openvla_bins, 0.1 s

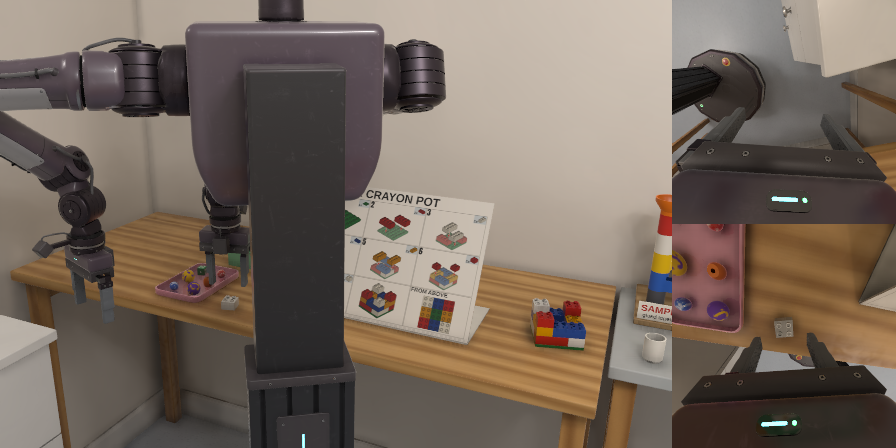R -244 126 1515, 0 95 31, 98 6 -16, 64. L -478 163 1318, -1 95 31, -70 -22 68, 110. Base. Camera 663, 1 -95 -31

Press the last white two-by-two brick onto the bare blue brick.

128 128 128 128 128 128 149 128 128 128 128 128 128 255 128 128 128
